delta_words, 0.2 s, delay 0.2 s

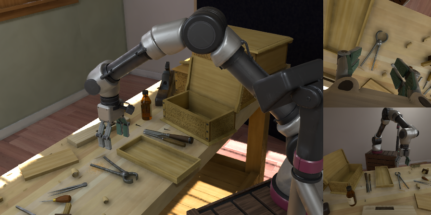R -196 674 1127, 0 100 0, -55 0 -84, 86. Camera 831, -2 44 90, 100 4 0

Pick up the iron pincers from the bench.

R left 45 down 55 away 24 tipleft 1 close 55
